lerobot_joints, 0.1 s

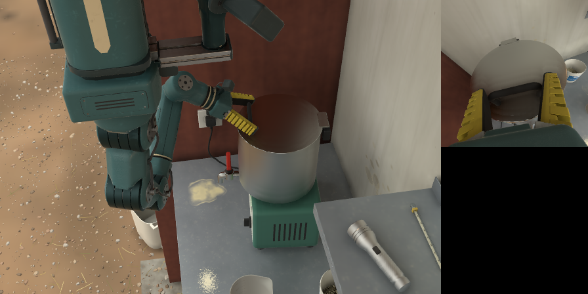R joints -72 -21 46 91 -56 -94 62, 321 250 462, 84 -9 -53, -10 -99 -1, 91. Torso joints 660. Base. Camera 124 -898 1553, 6 69 -72, 99 -13 -4
{"j1.pos": -71.6, "j2.pos": -21.2, "j3.pos": 45.6, "j4.pos": 91.5, "j5.pos": -56.0, "j6.pos": -93.7, "j7.pos": 61.9, "grip.pos": 98, "t1.pos": 660.1, "forward.pos": 0.0, "left.pos": 0.0, "turn_left.pos": 0.0}

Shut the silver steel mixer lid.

{"j1.pos": -71.7, "j2.pos": -21.0, "j3.pos": 45.5, "j4.pos": 91.3, "j5.pos": -56.2, "j6.pos": -93.7, "j7.pos": 62.1, "grip.pos": 100, "t1.pos": 660.1, "forward.pos": 0.0, "left.pos": 0.0, "turn_left.pos": 0.0}
